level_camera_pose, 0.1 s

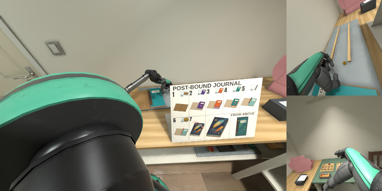R 513 -36 -268, 34 60 73, 94 -24 -24, 96, tips 15 -12 123, 21 106 124, 4 106 125, -13 107 122, -28 104 102. L 145 480 576, 13 99 -8, -85 7 -53, 14, tips 18 -27 107, 18 -67 108, 6 -44 73, -10 -41 65, -22 -39 58. Base. Head 58 38. Camera 532, -5 65 75, 100 8 0
R628491183534560573594476476096t500500500i500500500m500500500r500500500l500500500 L536620394513599492415507447014t500500500i500500500m500500500r500500500l500500500 B500500500 E500500

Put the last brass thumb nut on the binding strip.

L544623391513599492417507445014t501500500m499500500r500500501l500500501 E499500
